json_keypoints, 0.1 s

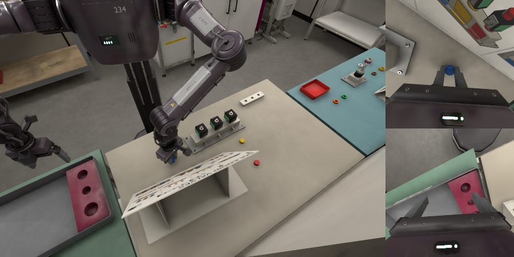R 440 -323 1002, 0 0 -100, 0 100 0, 110. L 448 110 871, 0 0 -100, 68 -73 0, 23. Base. Camera 834 143 1620, -58 9 -81, 18 98 -2
{"right": {"points": [440.5, -322.8, 1121.8, 440.2, -388.2, 1001.9, 440.3, -258.2, 1001.6]}, "left": {"points": [447.6, 110.0, 990.9, 462.1, 94.8, 870.9, 433.1, 125.9, 871.0]}, "base": [0.0, 0.0, 0.000]}

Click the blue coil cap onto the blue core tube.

{"right": {"points": [440.3, -322.7, 1122.0, 440.0, -388.0, 1002.1, 440.1, -258.0, 1001.8]}, "left": {"points": [447.3, 113.2, 1023.3, 454.2, 105.2, 903.3, 439.9, 120.1, 903.3]}, "base": [0.1, 0.0, 0.000]}
